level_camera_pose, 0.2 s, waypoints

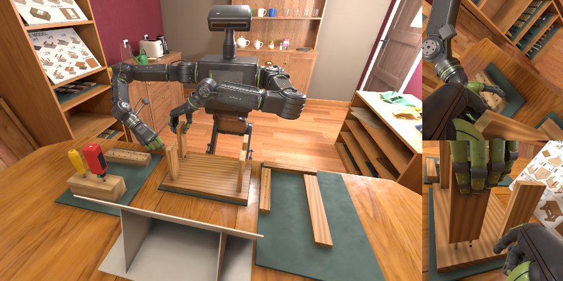R -225 527 741, 39 90 18, 62 -11 -78, 46, tips 15 5 121, 15 88 123, 6 43 74, -10 40 66, -22 39 59. L -127 439 736, -10 99 -11, 92 5 -38, 11, tips 17 -33 124, 20 -61 126, 5 -59 126, -12 -57 120, -28 -57 109. Base. Camera 1397, 0 56 83, 100 0 0
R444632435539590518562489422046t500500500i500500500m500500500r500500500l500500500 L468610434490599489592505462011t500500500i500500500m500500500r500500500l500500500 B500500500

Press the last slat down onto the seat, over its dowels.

Ri501501500m499500499l501500499 L468612433491599489592504461000t503465482i499523490m500509496r500504499
